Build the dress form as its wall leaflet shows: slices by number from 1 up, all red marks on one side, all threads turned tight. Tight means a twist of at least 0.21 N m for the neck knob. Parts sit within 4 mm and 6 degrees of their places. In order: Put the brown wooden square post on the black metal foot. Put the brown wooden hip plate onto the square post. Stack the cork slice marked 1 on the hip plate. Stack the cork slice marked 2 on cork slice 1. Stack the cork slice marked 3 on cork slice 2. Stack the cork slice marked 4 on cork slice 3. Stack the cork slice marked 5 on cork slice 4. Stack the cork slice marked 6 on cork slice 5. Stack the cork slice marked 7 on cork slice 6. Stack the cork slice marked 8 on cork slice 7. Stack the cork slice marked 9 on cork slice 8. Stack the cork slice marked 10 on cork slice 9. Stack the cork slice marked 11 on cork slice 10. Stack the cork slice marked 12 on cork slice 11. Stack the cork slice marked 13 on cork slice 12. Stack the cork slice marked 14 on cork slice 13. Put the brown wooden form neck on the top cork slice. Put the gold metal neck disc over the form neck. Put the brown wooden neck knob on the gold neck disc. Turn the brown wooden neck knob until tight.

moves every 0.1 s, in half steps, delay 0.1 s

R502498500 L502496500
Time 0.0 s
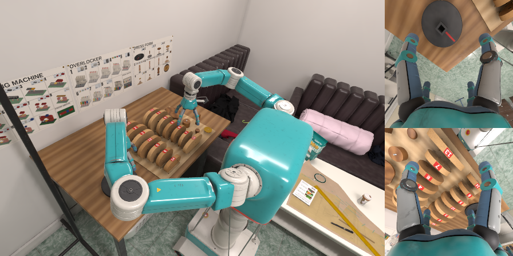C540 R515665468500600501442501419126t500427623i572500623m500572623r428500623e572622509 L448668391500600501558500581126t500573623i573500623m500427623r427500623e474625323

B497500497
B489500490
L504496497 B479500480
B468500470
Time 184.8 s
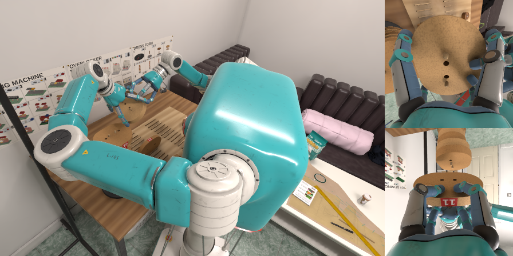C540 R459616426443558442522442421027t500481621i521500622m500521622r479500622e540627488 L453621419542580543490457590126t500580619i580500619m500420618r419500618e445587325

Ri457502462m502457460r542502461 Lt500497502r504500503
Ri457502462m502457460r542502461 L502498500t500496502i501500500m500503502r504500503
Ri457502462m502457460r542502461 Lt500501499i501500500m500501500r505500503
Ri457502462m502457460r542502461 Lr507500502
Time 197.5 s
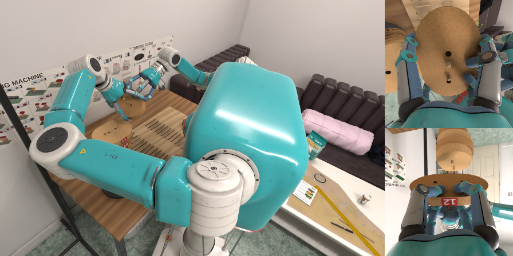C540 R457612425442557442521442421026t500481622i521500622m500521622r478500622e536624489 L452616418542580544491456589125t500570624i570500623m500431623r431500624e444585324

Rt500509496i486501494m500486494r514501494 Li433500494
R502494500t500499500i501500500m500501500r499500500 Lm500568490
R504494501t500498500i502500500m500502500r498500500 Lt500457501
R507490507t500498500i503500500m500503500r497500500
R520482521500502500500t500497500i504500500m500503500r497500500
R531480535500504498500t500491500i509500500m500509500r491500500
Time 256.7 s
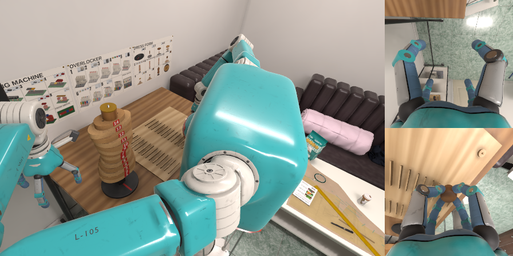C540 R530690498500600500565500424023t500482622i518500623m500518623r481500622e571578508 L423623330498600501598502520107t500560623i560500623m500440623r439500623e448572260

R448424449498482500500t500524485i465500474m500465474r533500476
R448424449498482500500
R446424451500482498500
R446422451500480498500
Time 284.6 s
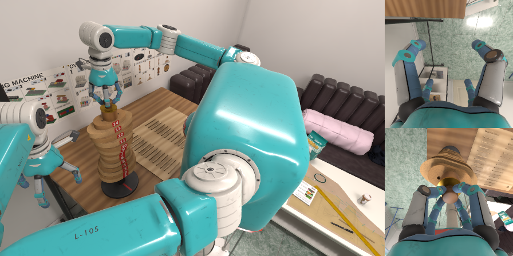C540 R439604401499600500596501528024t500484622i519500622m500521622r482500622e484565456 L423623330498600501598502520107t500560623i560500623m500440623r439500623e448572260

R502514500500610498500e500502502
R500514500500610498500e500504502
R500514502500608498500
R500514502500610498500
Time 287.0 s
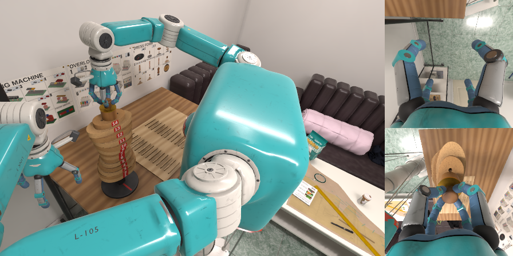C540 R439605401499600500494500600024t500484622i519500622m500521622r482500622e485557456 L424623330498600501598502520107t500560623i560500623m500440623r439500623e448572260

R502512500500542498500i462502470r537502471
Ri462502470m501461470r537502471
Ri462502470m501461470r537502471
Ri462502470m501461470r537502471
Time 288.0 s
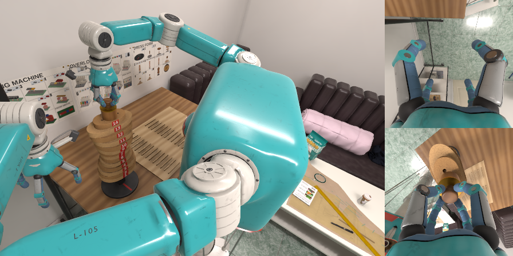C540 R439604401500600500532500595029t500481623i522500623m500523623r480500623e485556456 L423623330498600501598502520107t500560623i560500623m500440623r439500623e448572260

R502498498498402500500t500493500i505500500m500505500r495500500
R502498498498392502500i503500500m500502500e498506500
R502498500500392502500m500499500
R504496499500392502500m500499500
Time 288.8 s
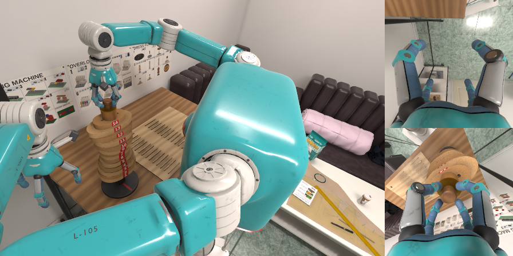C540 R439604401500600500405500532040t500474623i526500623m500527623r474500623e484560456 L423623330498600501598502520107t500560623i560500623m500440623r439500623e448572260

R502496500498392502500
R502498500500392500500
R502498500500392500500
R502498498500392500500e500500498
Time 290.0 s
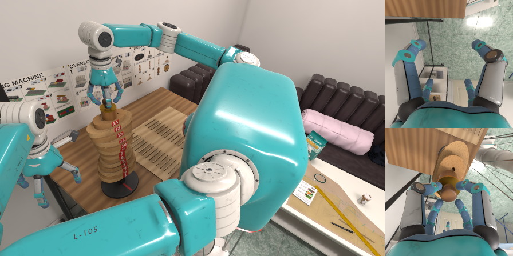C540 R439604401500600500545500411040t500474623i526500623m500527623r474500623e484563456 L423623330498600501598502520107t500560623i560500623m500440623r439500623e448572260

R502498500500392500500
R502498500500392502500e500498500
R502498500498392502500
R502496500498392502500
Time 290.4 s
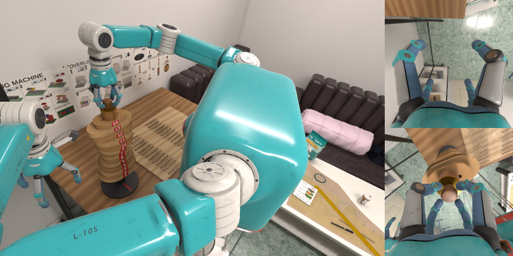C540 R439604401500600500599500484040t500474623i526500623m500527623r474500623e484565456 L423623330498600501598501520107t500560623i560500623m500440623r439500623e448572260

R502496500500392502500
R502496500500392502500
R504498497500418500500
R504498497500460500500
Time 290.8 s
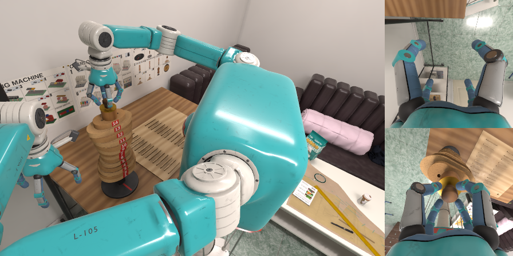C540 R439604401500600500585500553040t500474623i526500623m500527623r474500623e484566456 L423623330498600501598502520107t500560623i560500623m500440623r439500623e448572260

hold
hold
Rt500504500i496500500m500497500r503500500
Rm500496500r504500500
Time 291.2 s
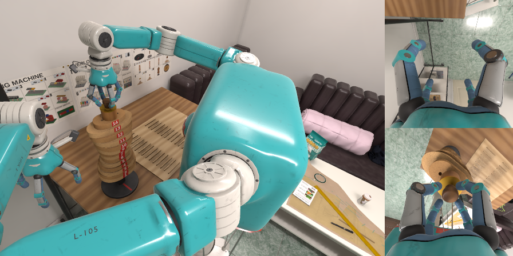C540 R439604401500600500574500567040t500474623i526500623m500527623r474500623e483566455 L423623330498600501598502520107t500560623i560500623m500440623r439500623e448572260

Rt500504500i495500500m500496500
Rt500504500i495500500m500496500r504500500
Rt500504500i495500500m500496500r504500500
Rt500504500i495500500m500496500r504500500
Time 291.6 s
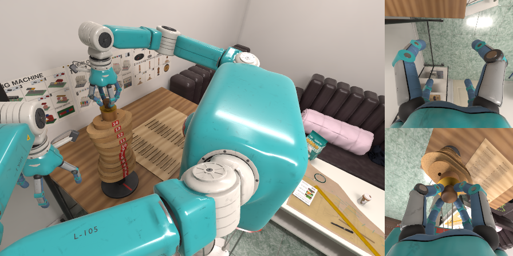C540 R439604401500600500575500567030t500479623i521500623m500523623r478500623e483566455 L423623330498600501598502520107t500560623i560500623m500440623r439500623e448572260

Rt500501500i499500500m500499500r501500500
Rt500511495i483500491m500483492r517500492
Rt500522487i468500479m500468480r531500480
Rt500528480i461500468m500461469r538500469
R502498500i463500470m500462470
R502502500t500526482r537500470
R502506500t500525483r537500471
R502510500i464500471
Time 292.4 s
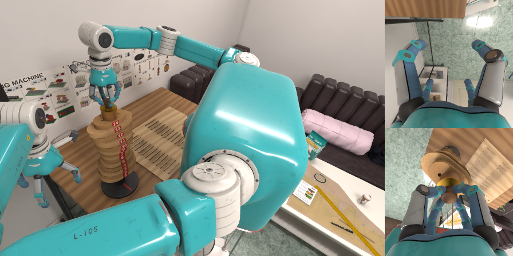C540 R439604401500600500575500567024t500483622i518500622m500520622r481500622e483566455 L423623330498600501598502520107t500560623i560500623m500440623r439500623e448572260

R502514500500506500500
R502514500500546500500e501502504
R502514502500586498500e501500504
R500514502502606498500
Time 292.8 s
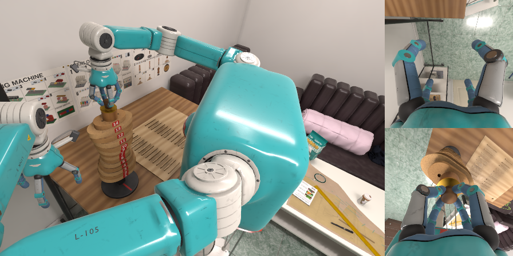C540 R439605401499600500583501555024t500483622i518500622m500520622r481500622e484566456 L424623330498600501598502520107t500560623i560500623m500440623r439500623e448572260

R500512502502610498500
R502512502502610498500
R502512502500608498500
R502512502500610498500e501504504
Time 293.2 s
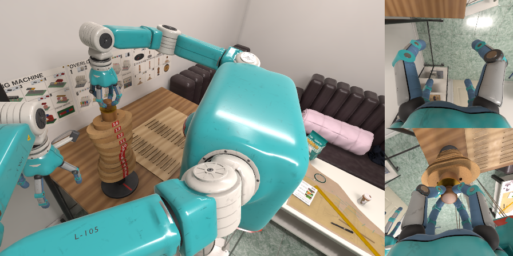C540 R439605401499600500598501478024t500483622i518500622m500520622r481500622e484565456 L423623330498600501598502520107t500560623i560500623m500440623r439500623e448572260

R502512502502610498500e500498500
R502512500501610496500
R500512500499610496500
R500512502500610498500
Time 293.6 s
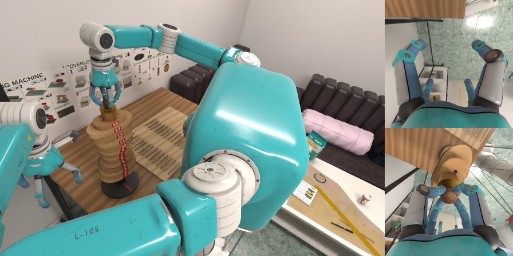C540 R439605401499600500550500413024t500483622i518500622m500520622r481500622e484565456 L424623330498600501598502520107t500560623i560500623m500440623r439500623e448572260

R502512502502610498500
R502512500501610496500e500496498
R502512500500610498500
R502512502500610498500
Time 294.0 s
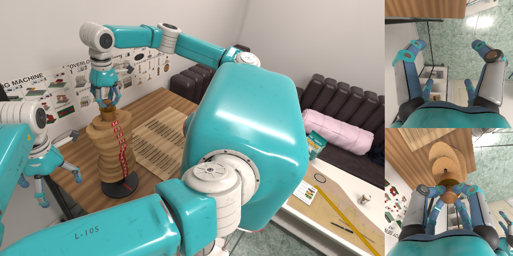C540 R439605401499600500470500404024t500483621i518500622m500520622r481500622e484564456 L424623330498600501598502520107t500560623i560500623m500440623r439500623e448572260

R502512502499610496500i464501472m499462471r537501471
R500512500499610496500
R500512500500608498500
R502512500500610498500i464501472m499462471r537501472e500498502
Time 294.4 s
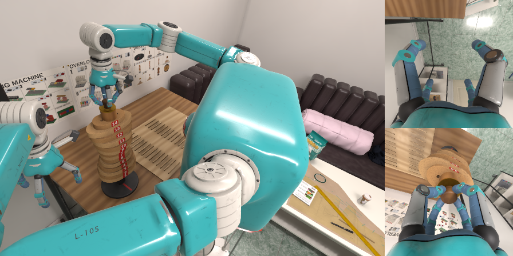C540 R439605401499600500410499457024t500483622i518500622m500520622r481500622e484563456 L423623330498600501598502520107t500560623i560500623m500440623r439500623e448572260

R502512502500610498500
R502512502500610498500i464501472m499462471r537501472
R502512500499608496500i464501472m499462471r537501472
R500512500499610496500i464501472m499462471r537501472
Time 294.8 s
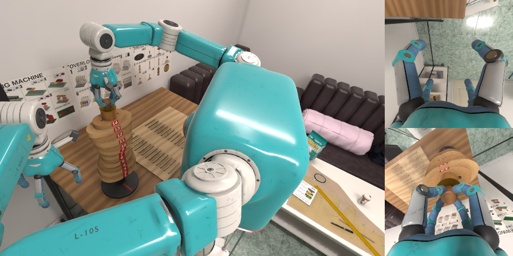C540 R439605401499600500407499537024t500483622i518500622m500520622r481500622e484561456 L424623330498600501598502520107t500560623i560500623m500440623r439500623e448572260

R502512500500610498500i464501472m499462471r537501472e500496500
R502512502500610498500i464502472m499462471r537502472
R502512502500608498500i464502472m499462471r537502471
R502512502500610498500i464502472m499462471r537502471
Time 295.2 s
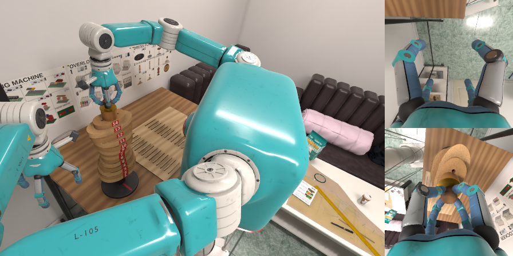C540 R439605401500600500464500593024t500483622i518500622m500520622r481500622e485560456 L424623330498600501598502520107t500560623i560500623m500440623r439500623e448572260

R500512502500604498500i464502472m499462471r537502471
R500512502500564498500i464502472m499462471r537502471
Ri464502472m498462471r537502471
R502512500500504500500i464502472m498462471r537502471
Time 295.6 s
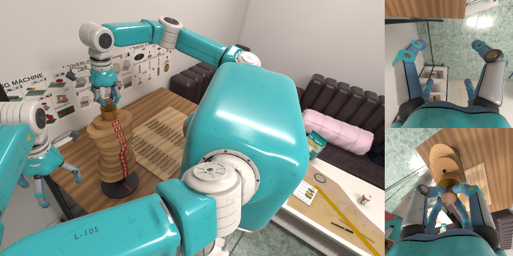C540 R439605401500600499531501595024t500483622i518500622m500520622r481500622e485559456 L423623330498600501598502520107t500560623i560500623m500440623r439500623e448572260

Ri464502472m498462471r537502471
Ri464502472m498462471r537502471
R500510502t500519488i471502481m499469480r530502480
R500506502t500507497i489501495m499488495r512501495
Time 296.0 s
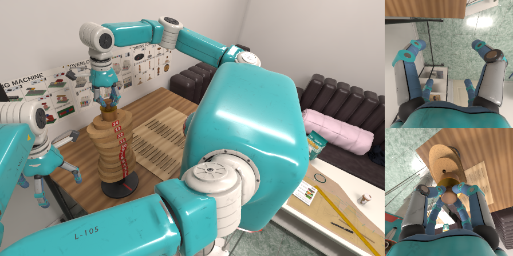C540 R439605401499600499533501595024t500483622i518500622m500520622r481500622e485559456 L423623330498600501598502520107t500560623i560500623m500440623r439500623e448572260

R502502502t500499500i501500500m500501500r499500500
R502498502t500498500i502500500m500502500r499500500
R502496500500492500500t500497500i502500500m500502500r498500500
R502496500500454500500t500497500i503500500m500503500r497500500e500496498
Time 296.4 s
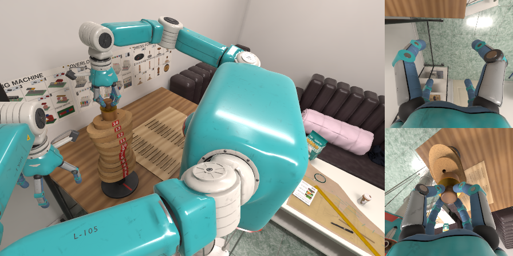C540 R439605401500600500532501595029t500480622i520500622m500523622r478500622e485559456 L423623330498600501598502520107t500560623i560500623m500440623r439500623e448572260

R502496500500414502500
R502496500500396502500t500498500i503500500m500501500
R502498500500392500500t500497500i503500500m500501500r498500500
R502498500500390500500t500497501i503500501r498500501
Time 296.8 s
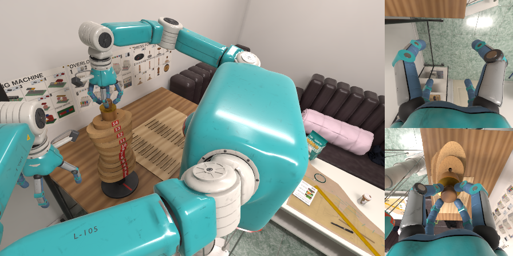C540 R439604401500600500469500595034t500477622i523500622m500525622r476500622e485559456 L423623330498600501598502520107t500560623i560500623m500440623r439500623e448572260

R502496500500390502500t500497501m500502501
R504498499500392502500i502500501e500504502
R504498499498392500500i501500500r499500500
R502496500500392500500t500499500i501500500
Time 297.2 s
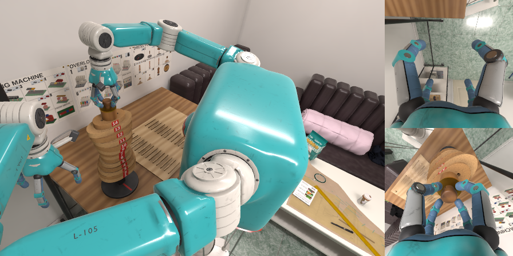C540 R439604401500600500409500541039t500474623i526500623m500526623r474500623e484561456 L423623330498600501598502520107t500560623i560500623m500440623r439500623e448572260

R502498498500392502500
R502498498500392502500e500502500
R502498500500392500500
R502496500500390500500
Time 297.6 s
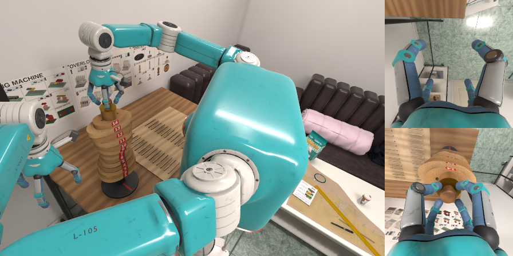C540 R439604401500600500408500461040t500473623i526500623m500527623r473500623e484563456 L423623330498600501598502520107t500560623i560500623m500440623r439500623e448572260

R502498500500390500500
R502498500500392502500
R502498500498392502500e500500502
R504496499498392500500
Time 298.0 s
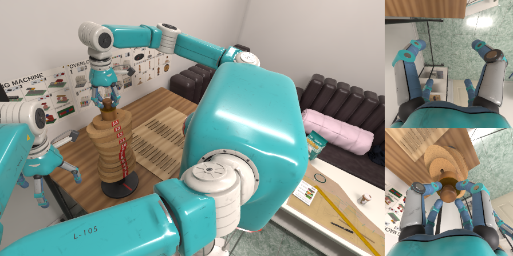C540 R439605401500600500457500409040t500473623i526500623m500527623r473500623e484564456 L423623330498600501598502520107t500560623i560500623m500440623r439500623e448572260

R504496499500392500500
R502498498500392502500
R502498500500392502500
R502498500500390502500e500500500
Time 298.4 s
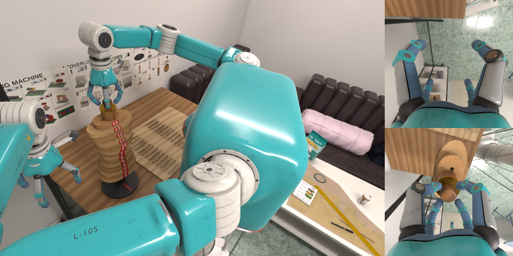C540 R439604401500600500547500412040t500473623i526500623m500527623r473500623e484565456 L423623330498600501598502520107t500560623i560500623m500440623r439500623e448572260

R502496500500390502500
R502496500500392500500
R504498499500398500500
R502498500498438500500
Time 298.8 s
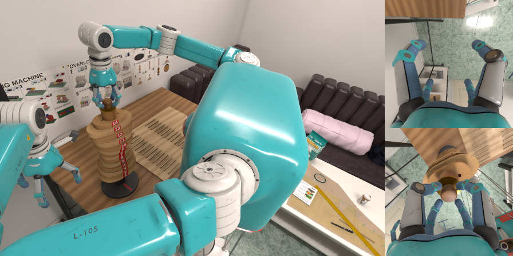C540 R439604401500600500597500475040t500473623i526500623m500527623r473500623e484566455 L423623330498600501598502520107t500560623i560500623m500440623r439500623e448572260

hold
R502496500500498500500
hold
Rt500504500i495500500m500495500r504500500
Rt500505500r505500500
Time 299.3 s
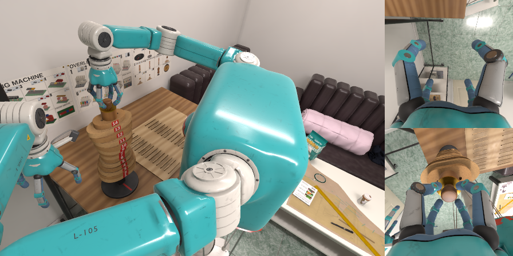C540 R439604401500600500600500493040t500473623i526500623m500527623r473500623e483566455 L423623330498600501598502520107t500560623i560500623m500440623r439500623e448572260

Rt500505500i495500500m500494500
Rt500505500i494500500m500494500r505500500
Rt500505500i494500500m500494500r505500500
Rt500499500i497500500m500499500r505500500
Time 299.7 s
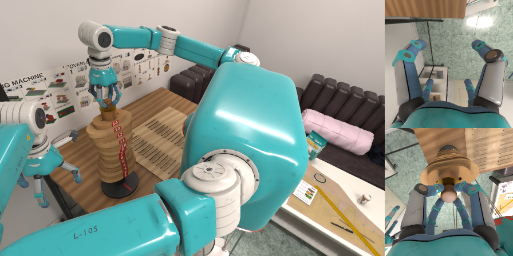C540 R439604401500600500600500492029t500479623i521500624m500521624r478500623e483566455 L423623330498600501598502520107t500560623i560500623m500440623r439500623e448572260

Rt500507497i489500495m500488495r510500496
Rt500521488i470500481m500469480r529500482
Rt500532478i458500463m500458463r541500465
Rt500533474i457500458m500456458r543500460
R504498499t500532475i457500459m500457459r542500461
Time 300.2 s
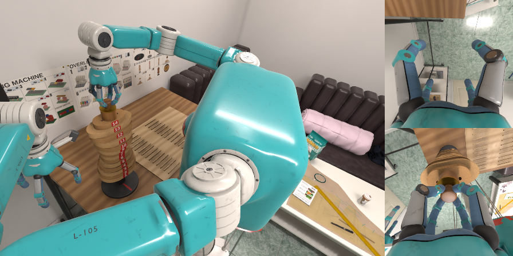C540 R439604401500600500600500492024t500481622i518500623m500518623r481500623e483566455 L423623330498600501598502520107t500560623i560500623m500440623r439500623e448572260

R504502499i458500460
R502508500t500531476
R502512500
R502514500500506500500
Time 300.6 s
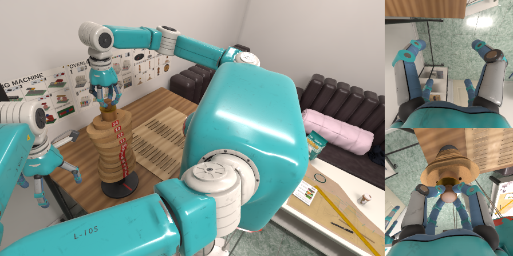C540 R439605401500600500600500492023t500482622i518500622m500518623r481500622e484566456 L423623330498600501598502520107t500560623i560500623m500440623r439500623e448572260

R500514500500542500500
R500514502502580498500e500498500
R500514502502598498500
R500514502502602498500
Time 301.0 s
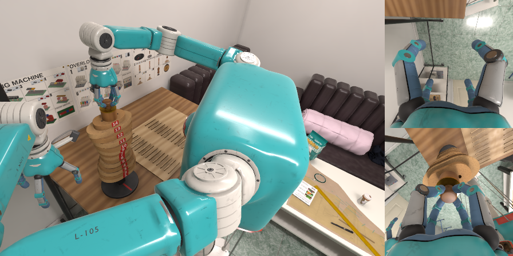C540 R439605401500600500593500463023t500482622i518500622m500518622r481500622e484566456 L424623330498600501598502520107t500560623i560500623m500440623r439500623e448572260

R500514502500602498500
R502514502500602498500
R502514502502602498500
R500514500502602498500
